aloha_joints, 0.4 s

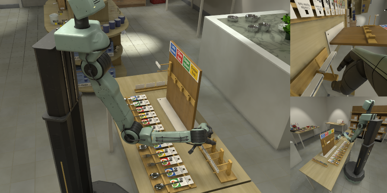R joints 7 20 88 56 -89 -131, 679 119 119, 68 33 -66, -44 90 0, 22, tips 19 28 148, 20 85 151, 8 52 90, -14 49 80. Torso joints 671. Base. Camera 495 -1131 1201, -13 82 -55, 98 17 2
[0.119, 0.352, 1.529, 0.982, -1.558, -2.282, 0.19, 0.019, 0.028, 0.148, 0.020, 0.085, 0.151, 0.008, 0.052, 0.090, -0.014, 0.049, 0.080, 0.671, 0.000, 0.000, 0.000]

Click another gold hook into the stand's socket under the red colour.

[0.103, 0.376, 1.456, 0.979, -1.518, -2.313, 0.19, 0.019, 0.027, 0.148, 0.021, 0.086, 0.150, 0.008, 0.053, 0.090, -0.014, 0.049, 0.080, 0.671, 0.000, 0.000, 0.000]
